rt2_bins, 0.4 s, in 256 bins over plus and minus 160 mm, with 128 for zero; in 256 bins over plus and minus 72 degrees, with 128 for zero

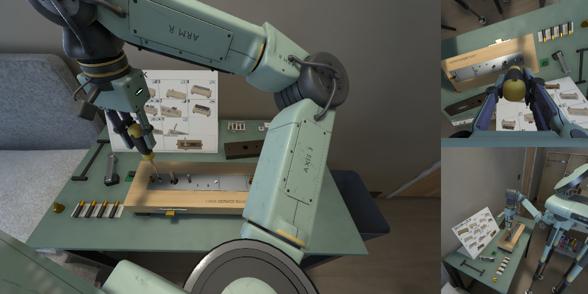R 414 291 264, 0 0 -100, -9 100 0, 31. Base. Head 22 48. Camera 229 30 536, 62 25 -74, 37 -93 0

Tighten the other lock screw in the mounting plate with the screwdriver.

0 128 128 129 128 128 215 253 128 128 128 128 128
